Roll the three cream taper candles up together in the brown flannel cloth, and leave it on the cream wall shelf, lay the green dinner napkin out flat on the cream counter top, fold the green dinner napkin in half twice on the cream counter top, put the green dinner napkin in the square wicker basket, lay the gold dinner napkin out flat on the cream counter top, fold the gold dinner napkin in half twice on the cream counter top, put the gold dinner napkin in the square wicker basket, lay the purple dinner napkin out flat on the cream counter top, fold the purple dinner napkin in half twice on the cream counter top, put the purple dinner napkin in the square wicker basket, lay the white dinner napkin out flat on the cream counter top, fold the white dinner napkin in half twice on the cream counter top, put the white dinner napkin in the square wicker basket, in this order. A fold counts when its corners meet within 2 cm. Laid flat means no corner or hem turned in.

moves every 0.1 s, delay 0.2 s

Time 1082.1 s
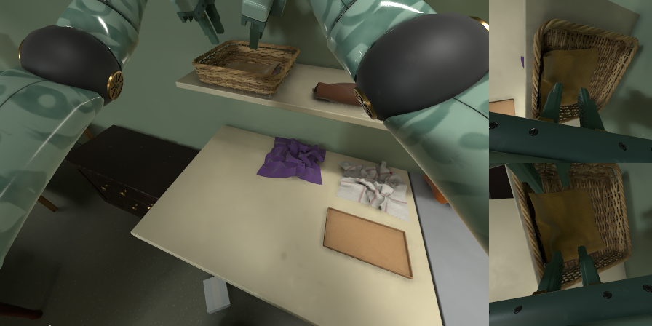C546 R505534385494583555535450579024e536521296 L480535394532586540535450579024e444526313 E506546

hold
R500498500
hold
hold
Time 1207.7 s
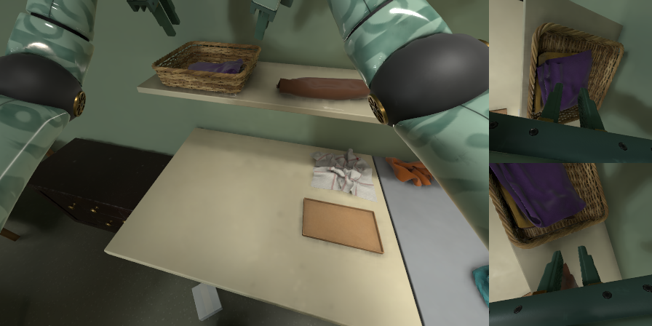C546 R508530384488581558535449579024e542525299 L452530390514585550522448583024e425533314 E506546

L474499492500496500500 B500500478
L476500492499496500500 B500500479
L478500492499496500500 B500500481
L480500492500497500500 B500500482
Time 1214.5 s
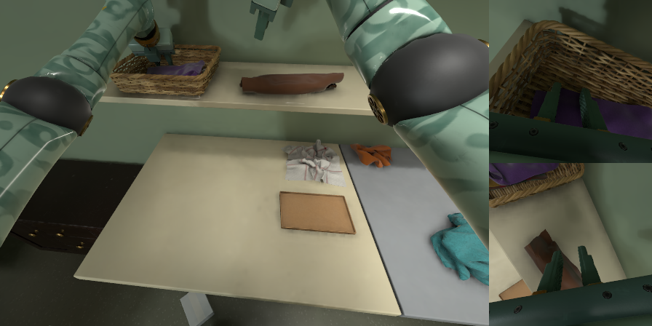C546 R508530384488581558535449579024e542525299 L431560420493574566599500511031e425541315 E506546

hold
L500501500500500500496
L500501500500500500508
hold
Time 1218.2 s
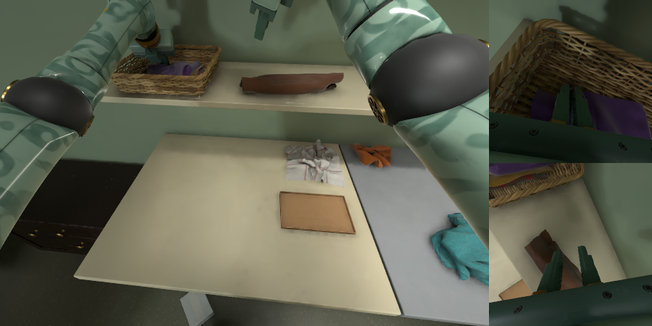C546 R508530384488581558535449579024e542525299 L431561420493574567599500511006e425541315 E506546

hold
L500500499500500500495
hold
hold
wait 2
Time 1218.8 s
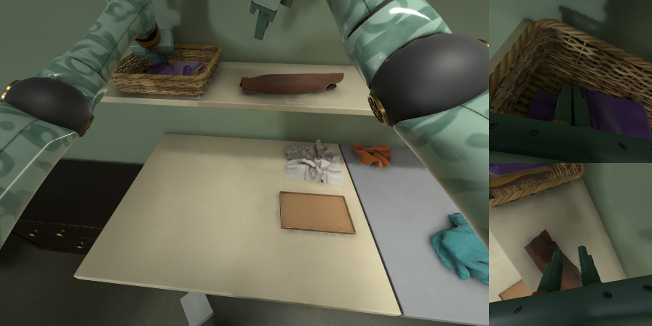C546 R508530384488581558535449579024e542525299 L431561420493574567599500511002e425541315 E506546

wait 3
L500497499
L500493498
L500488496
L499484494
L499483494
L500484495
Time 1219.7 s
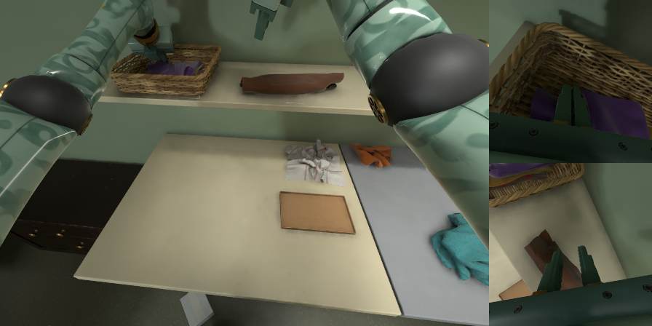C546 R508530384488581558535449579024e542525299 L431559420493574567599500511002e425540315 E506546

L500487496
L500491497
L500495498
hold
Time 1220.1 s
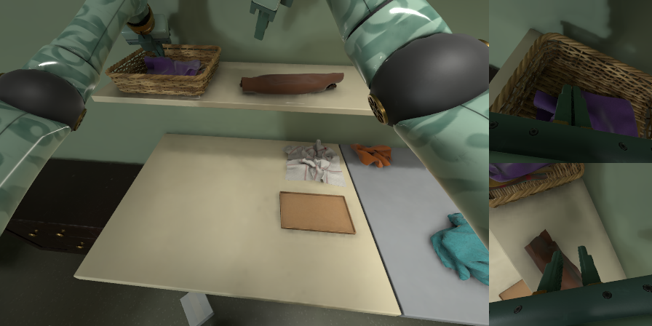C546 R508530384488581558535449579024e542525299 L431552418493574567599500511002e424538315 E506546

hold
hold
L501498498
L503497496
L505496494
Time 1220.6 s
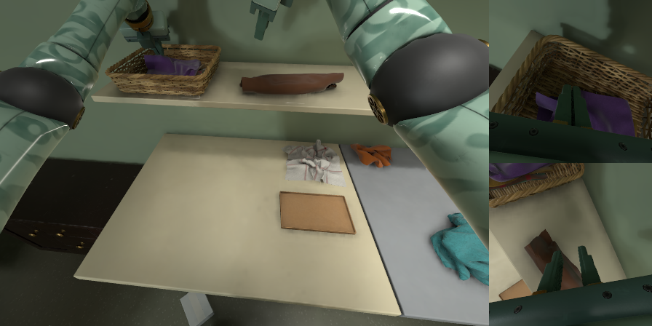C546 R508530384488581558535449579024e542525299 L431551417493574567599500511002e424537315 E506546

L507494492
L507493490
L508493489
L508494490
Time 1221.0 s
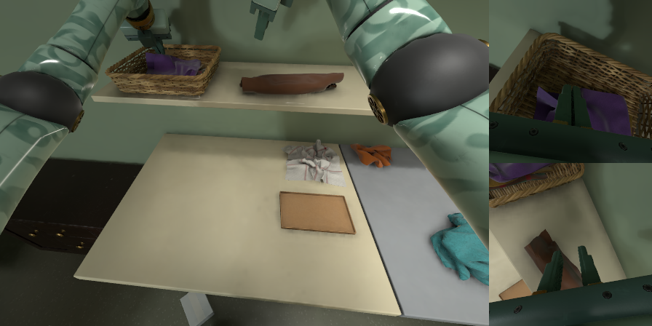C546 R508530384488581558535449579024e542525299 L433549415492574567599500511002e422539315 E506546

L507494491
L505495493
L504496495
hold
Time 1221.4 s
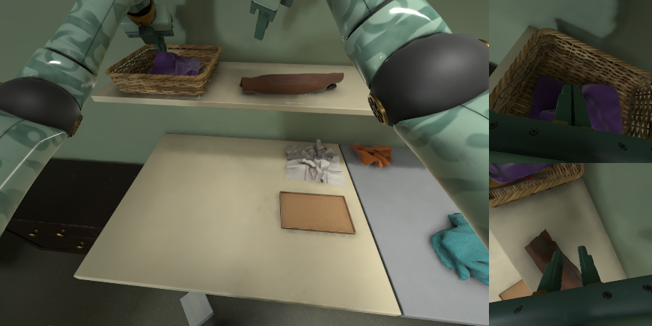C546 R508530384488581558535449579024e542525299 L436547411493574567599500511002e421541314 E506546

hold
hold
L500497499501500500500
L501493498502501500500
L502489497502501500500
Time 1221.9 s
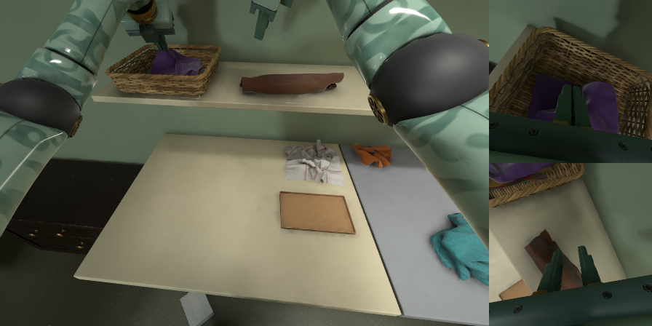C546 R508530384488581558535449579024e542525299 L437546410493574567599500511002e421541314 E506546

L503485496502501500500
L504481495503501501500
L504478494503502501500
L504477493503502500500
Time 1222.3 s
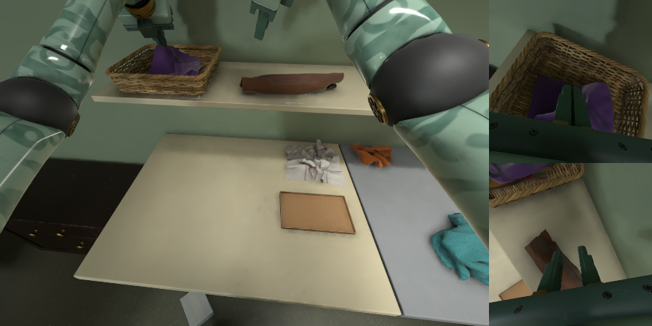C546 R508530384488581558535449579024e542525299 L438542409493572569599499510002e420540314 E506546

L504477493503502500500
L504477494503501501500
L504477494503501501500
L504479494504502500500
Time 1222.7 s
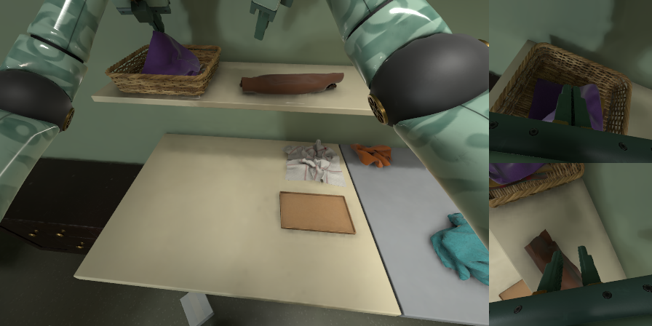C546 R508530384488581558535449579024e542525299 L439533407495569572600500507002e419537314 E506546

L504479495504502500500
L503479495504502500500
L504479494505502500500
L503479494505502500500
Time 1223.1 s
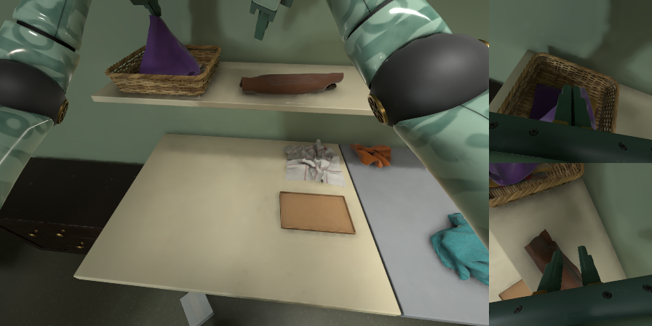C546 R508530384488581558535449579024e542525299 L441523405496565576600500505002e419534314 E506546

L503478494505502500500
L503478494505502500500
L503479495505502500500
L503479495505502500500
